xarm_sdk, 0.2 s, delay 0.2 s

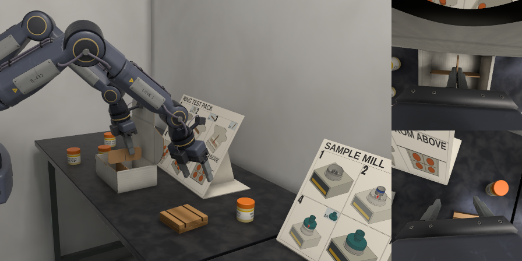R 661 -329 109, 41 4 -91, 33 -94 11, 80. L 586 -3 107, 26 0 -97, -1 -100 0, 2. Base. Camera -20 -1374 587, 52 81 -26, 84 -54 2
right.set_servo_cartesian([660.8, -329.2, 109.1, 173.3, -23.7, 22.2])
right.set_gripper_position(615)
left.set_servo_cartesian([586.0, -2.6, 106.7, -179.8, -14.9, -0.4])
left.set_gripper_position(15)
base.move(0.0, 0.0, 0.0)

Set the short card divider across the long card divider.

right.set_servo_cartesian([713.1, -407.7, 105.0, 176.6, -29.5, 3.6])
left.set_servo_cartesian([586.0, -2.6, 106.8, -179.8, -14.8, -0.4])
left.set_gripper_position(0)
base.move(0.0, 0.1, 0.0)
